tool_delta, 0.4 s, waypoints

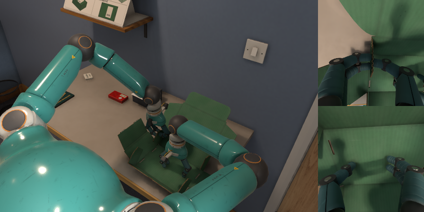R 81 852 705, 0 100 1, -78 -1 62, 72, tips 0 -45 146, 12 44 146, -12 44 147. L 18 812 854, 15 98 11, 78 -5 -62, 0, tips 0 9 128, 12 -6 130, -12 -6 131. Base. Camera 871, 1 61 79, 100 -2 0

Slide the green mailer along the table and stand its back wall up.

R501498511501500499502t500500500i500501501m500504500 L467500502510514502500t500487490i500512493m500514491 B500500500
